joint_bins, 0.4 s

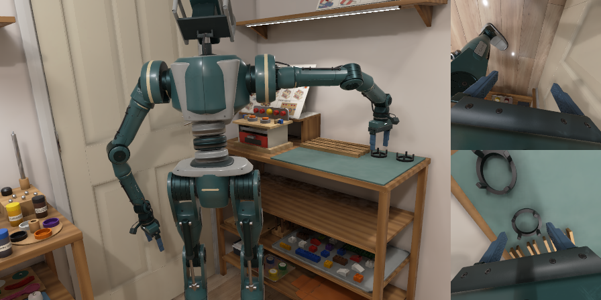R joints 88 82 -124 49 -63 62 103, 313 -719 916, 2 0 -100, -61 79 -1, 81. L joints -10 35 -54 53 -130 10 147, 130 327 514, 14 -14 -98, 72 70 0, 110. Torso joints 490. Base. Camera -1325 -215 1387, 95 12 -28, 11 -99 -6

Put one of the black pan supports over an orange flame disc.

106 119 125 120 147 114 123 189 128 128 128 128 128 128 128 255 128 128 128 128
